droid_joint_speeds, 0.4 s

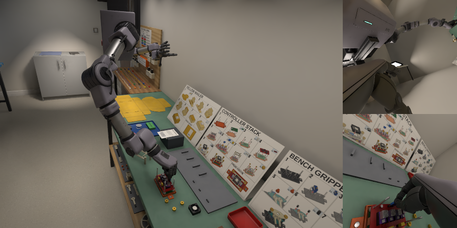R joints -53 60 75 -81 -15 156, 206 -632 60, 8 -18 -98, 91 -39 15, 0, tips 11 46 123, 21 49 125, 5 44 65, -12 42 58, -28 40 53. L joints -11 53 138 158 -36 -166, 360 106 497, 74 -64 18, 66 65 -39, 96, tips 15 12 123, 26 -105 124, 5 -106 125, -16 -106 122, -40 -102 103. Torso joints 619. Base. Camera 7 -1305 727, 24 87 -44, 97 -23 7

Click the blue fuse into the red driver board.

[0.04, -0.05, -0.03, -0.09, 0.02, 0.03, 1.00, 0.000, 0.000, 0.000, 0.000, -0.003, -0.001, 0.000, 0.003, -0.004, 0.000, 0.000, 0.000, -0.001, 0.002, -0.004, 0.00, 0.02, -0.01, 0.04, 0.00, -0.03, 0.00, 0.000, 0.000, 0.000, 0.000, 0.000, 0.000, 0.000, 0.000, 0.000, 0.000, 0.000, 0.000, 0.000, 0.000, 0.000, 0.000, 0.000, 0.000, 0.000]
